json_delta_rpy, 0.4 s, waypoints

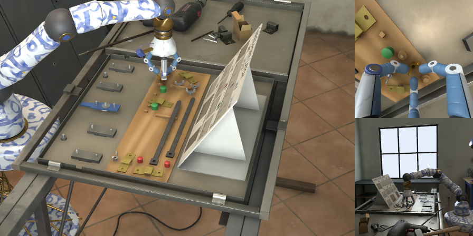R 546 246 931, -1 -1 -100, -35 94 0, 24, tips 0 -20 132, 17 10 133, -17 10 132. Base. Camera 1014 -1362 2024, -20 77 -61, 97 26 1

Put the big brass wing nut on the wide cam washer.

{"arm": {"position": {"x": 0.0, "y": 0.0, "z": -18.0}, "rotation": {"roll": -0.3, "pitch": -0.6, "yaw": -0.6}, "thumb": {"thumb_x": 0.0, "thumb_y": -0.1, "thumb_z": 0.0}, "index": {"index_x": 0.2, "index_y": -0.5, "index_z": 0.0}, "middle": {"middle_x": -0.1, "middle_y": 0.1, "middle_z": -0.1}}, "base": {"forward": 0.0, "left": 0.3, "turn_left": 0.0}}
